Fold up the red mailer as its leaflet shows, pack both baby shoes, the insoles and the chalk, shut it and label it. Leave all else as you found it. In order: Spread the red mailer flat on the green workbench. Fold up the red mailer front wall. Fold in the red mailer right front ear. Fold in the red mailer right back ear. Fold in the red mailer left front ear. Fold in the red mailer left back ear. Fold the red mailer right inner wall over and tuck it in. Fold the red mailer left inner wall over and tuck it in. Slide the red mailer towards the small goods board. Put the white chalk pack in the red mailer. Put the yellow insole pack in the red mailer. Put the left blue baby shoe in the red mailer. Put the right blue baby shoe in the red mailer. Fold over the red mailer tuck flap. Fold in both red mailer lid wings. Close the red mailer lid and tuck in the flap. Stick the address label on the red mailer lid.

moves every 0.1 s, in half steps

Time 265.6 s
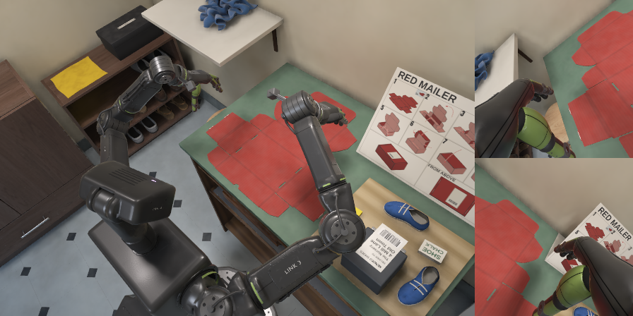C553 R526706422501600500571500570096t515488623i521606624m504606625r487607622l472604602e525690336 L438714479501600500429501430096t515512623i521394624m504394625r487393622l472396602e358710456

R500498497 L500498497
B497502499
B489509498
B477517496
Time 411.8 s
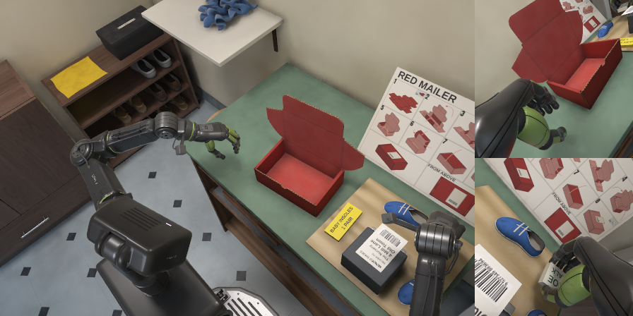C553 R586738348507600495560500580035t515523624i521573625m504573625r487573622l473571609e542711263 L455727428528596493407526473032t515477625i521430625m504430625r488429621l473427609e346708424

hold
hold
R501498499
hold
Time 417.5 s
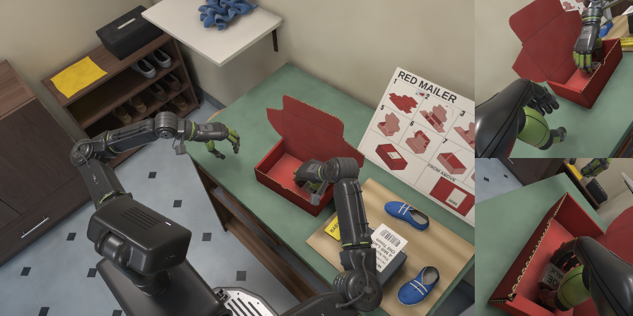C553 R515753403505600507424500566047t515516624i521578625m504578625r487579622l473581609e532722313 L455727428528596493407526473032t515477624i521430625m504430625r488429621l473427609e346708424

R500474497
R500432497
R503402494
R508396485
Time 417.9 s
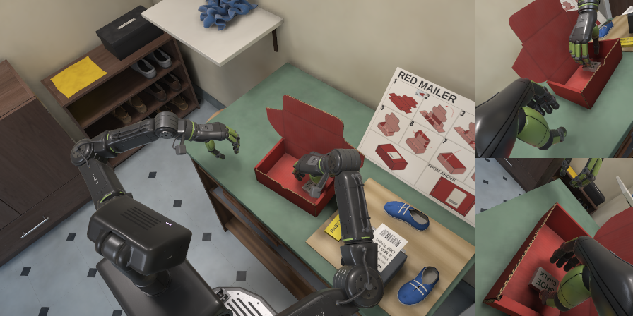C553 R515740402505600507425500566048t515515624i521579625m504579625r487579622l473581609e532716315 L455727428528596493407526473032t515477625i521430625m504430625r488429621l473427609e346708424

R527418468501500499500t500498500i500501500m500501500r500502500l500502500e512454484
R553456442503502497500e526474454
R569480425503502497500t500498500i500502500m500502500r500502500l500502500
R571486422503502497500
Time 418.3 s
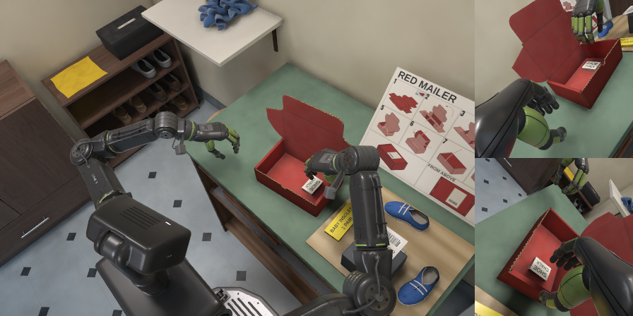C553 R525729392507599508425500566051t515514624i521580625m504580625r487581622l473583609e537710306 L455727428528596493407526473032t515477624i521430625m504430625r488429621l473427609e346708424

R571488422503502497500t500497500i500503500m500503500r500502500l500502500
R569490422504502496500r500502500
R551496430505502494500t500495500i500504500m500504500r500505500l500502501
R522506447507502493500r500504500
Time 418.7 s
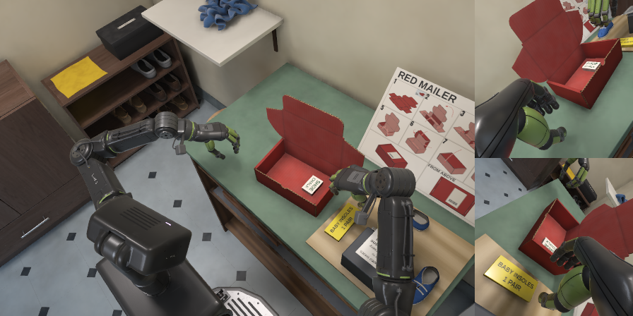C553 R540727376511599512426500568057t515510624i521583625m504583625r487583622l473585609e541712291 L455727428528596493407526473032t515477625i521430625m504430625r488429621l473427609e346708424

R497516468508504491500t500495500i500505500m500505500r500505500l500505500
R475522486508506491500
R471516496505504494500
R486506498
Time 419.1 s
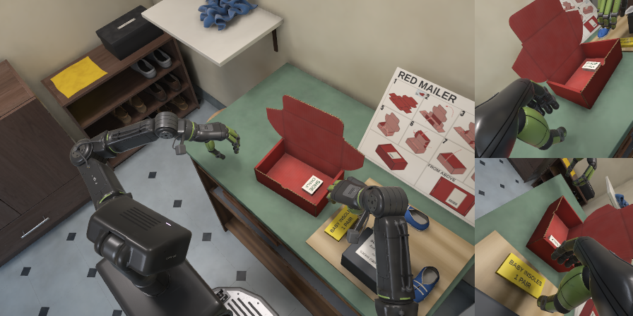C553 R537731372517597517428500570066t514506624i522587625m504588625r487588622l473590609e542716283 L455727428528596493407526473032t515477624i521430625m504430625r488429621l473427609e346708424

hold
hold
hold
R494532492e501510482
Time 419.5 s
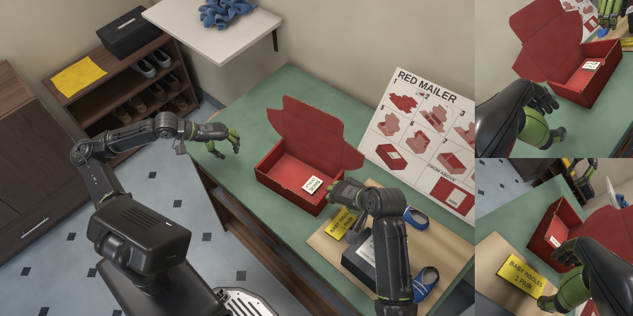C553 R536731372517597517428500570067t514506624i522588625m504588625r487588622l473590609e542717282 L455727428528596493407526473032t515477625i521430625m504430625r488429621l473427609e346708424

R491564486
R495576487
R498572493
R500556497
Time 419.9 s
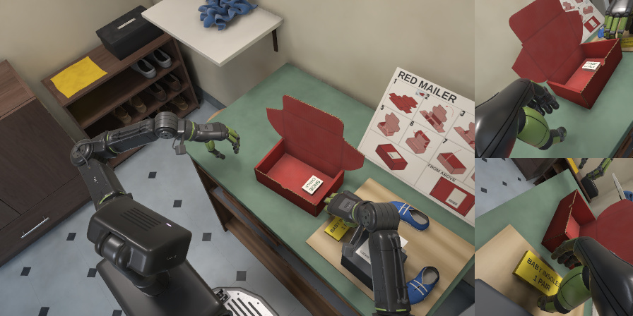C553 R535747370517597517428500570067t514506624i522588625m504588625r487588622l473590609e541724277 L455727428528596493407526473032t515477625i521430625m504430625r488429621l473427609e346709424

R499534499
R499516499
hold
hold
Rt501501500r500498500l500498500
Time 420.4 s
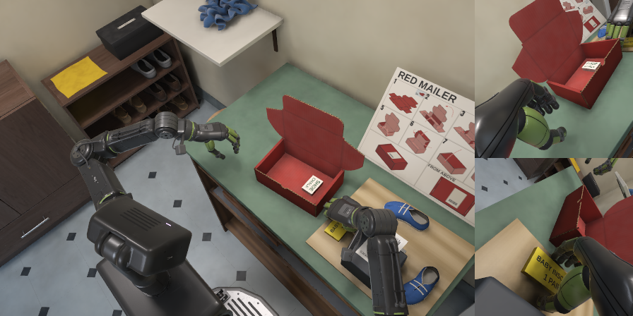C553 R535752370517597517428500570067t514506624i521588625m504588625r487588622l473590609e541726276 L455727428528596493407526473032t515477625i521430625m504430625r488429621l473427609e346709424

Rt501506500i499497500m500499500
Rt501511500i499495500m500497500
Rt501515499i499492500m500495500
Rt500510500i500494500m500495500r500497500l499497500
